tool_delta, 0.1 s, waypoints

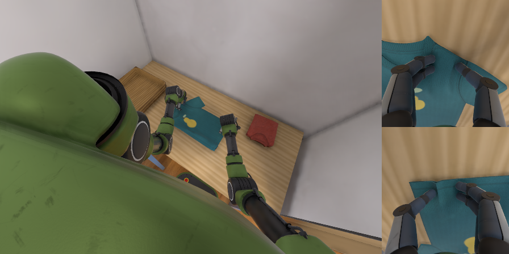R 241 839 410, 0 100 0, -55 0 -83, 38, tips 0 -27 145, 12 28 146, -12 28 147. L -72 839 617, -1 100 0, 55 0 83, 39, tips 0 28 145, 12 -27 146, -12 -28 146. Base. Camera 857, 0 89 45, 100 0 0

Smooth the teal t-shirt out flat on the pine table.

R500506503501500500491t500505500i500496500m500495500 L499494504499499500492t500496500i500503500m500504500 B500500500
